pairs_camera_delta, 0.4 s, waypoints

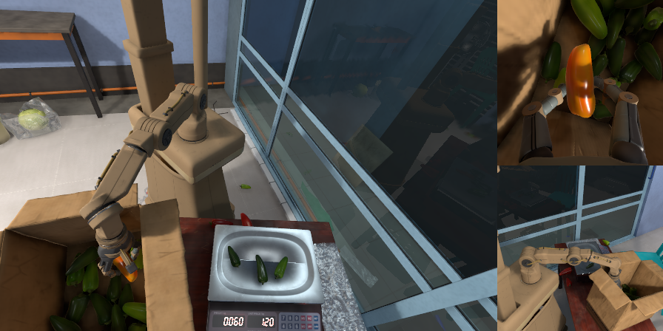R -328 258 591, -17 74 65, -66 41 -63, 31, tips 0 -23 122, 10 22 123, -10 22 123. Camera 825, 14 -67 -73

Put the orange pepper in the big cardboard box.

position x=-2 y=+7 z=+13 rotation rx=+0.1 ry=+0.0 rz=+0.0 grip=+2 thumb thumb_x=+0 thumb_y=-1 thumb_z=+0 index index_x=+0 index_y=+2 index_z=+0 middle middle_x=+0 middle_y=+1 middle_z=+0
